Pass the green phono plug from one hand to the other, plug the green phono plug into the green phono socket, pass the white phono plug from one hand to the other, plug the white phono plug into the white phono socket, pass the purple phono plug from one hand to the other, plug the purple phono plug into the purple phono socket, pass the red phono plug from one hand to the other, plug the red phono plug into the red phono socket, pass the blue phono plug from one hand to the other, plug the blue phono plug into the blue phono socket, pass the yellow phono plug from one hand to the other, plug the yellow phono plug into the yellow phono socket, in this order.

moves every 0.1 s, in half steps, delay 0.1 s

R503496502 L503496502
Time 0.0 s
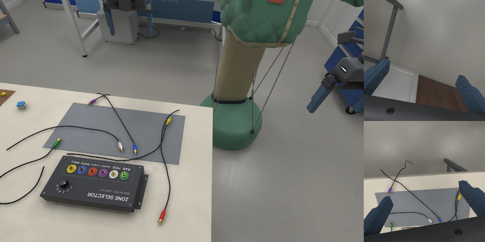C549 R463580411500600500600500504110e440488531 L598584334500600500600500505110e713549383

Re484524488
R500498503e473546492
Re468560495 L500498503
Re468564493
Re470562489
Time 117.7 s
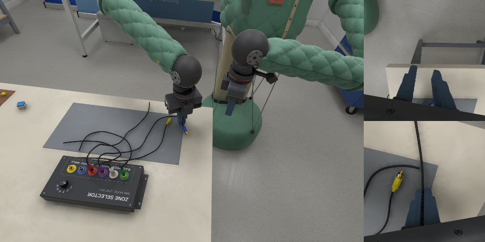C549 R507638365500600501594500534002e430548460 L545617363501600500468500405026e668585382

R502504497
R503500500
hold
hold
hold
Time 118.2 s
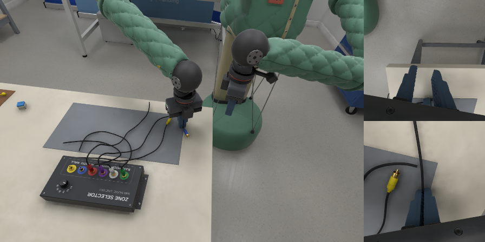C549 R508640364500600501594500534002e431549458 L545617363501600500468500405026e668585382

hold
hold
hold
hold
hold
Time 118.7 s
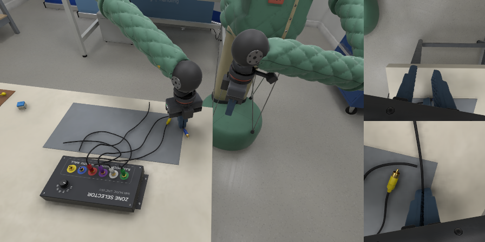C549 R508640364500600501594500534002e431549458 L545617363501600500468500405026e668585382

R502496501500500500516
hold
hold
hold
R500488503
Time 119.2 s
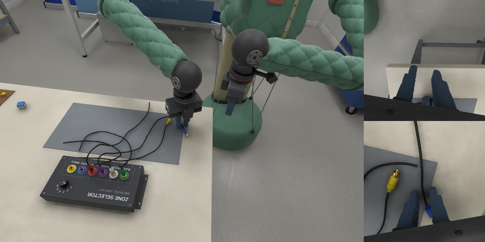C549 R508640364500600501594500534018e431549458 L545617363501600500468500405026e668585382

R500474503
R499456502494496501500
R494442498488488506500
R484446495479478511500
R471458488468466515500
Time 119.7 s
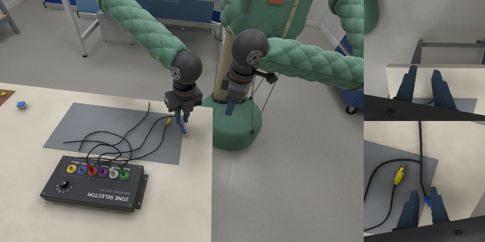C549 R506631363497600494592505539018e429548464 L545617363501600500468500405026e668585382

R464468484461458520500
R463472486459456526500e486506550
R463470486460458532500
R465468486460460535500
R465470486463462537500 L493502499500506500500
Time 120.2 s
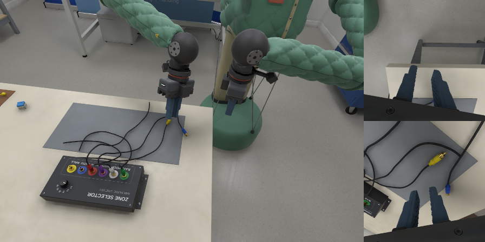C549 R496623359485589457566542562018e424551480 L545616363501600500468500405026e668585383

R463468486462462542500 L475506493500518500500
R464466487464466543500 L448516485500538500500
R465466490466470547500 L419528477499558502500
R465466490466472550500 L398536471500572503500
R463464489467474553500 L391538468500578500500
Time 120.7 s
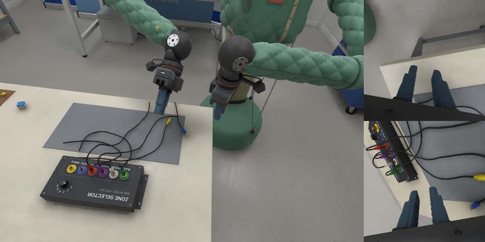C549 R486615355473560425520580557018e422555494 L531622359500600500438500422026e651582384

R465462490465478554500 L405530472499568502500
R465462493467482555500 L435518482498548503500
R469462494470486555500 L469508491498526503500
R469464494470490555500 L490500497499510502500
R474468495473494547500
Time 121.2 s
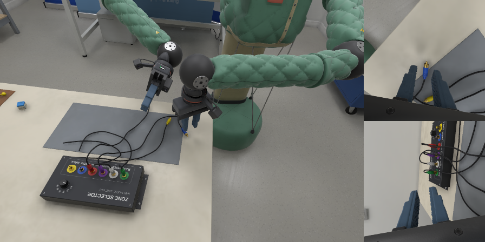C549 R477606352469524408471590533018e422557500 L513629353500600500410500456026e635578388

R481476498480496535500
R490484500488498521500 L500498503
R496492502494500508500
hold
R502496501 L503496502
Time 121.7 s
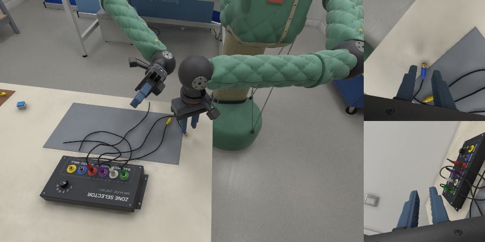C549 R472602352469500405446582518018e422557501 L512629353500600500410500457026e635578388

hold
hold
L499514504500492500500
L497532508500484500500
L497540508500482500500
L498540506499486502500
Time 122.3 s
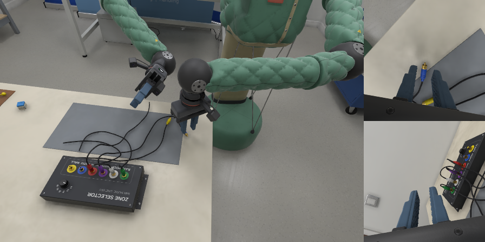C549 R472602352468500405446582518018e422557501 L512634354500600500413500450026e634582389

L501530506499492502500
L502518504
L500506503
hold
hold
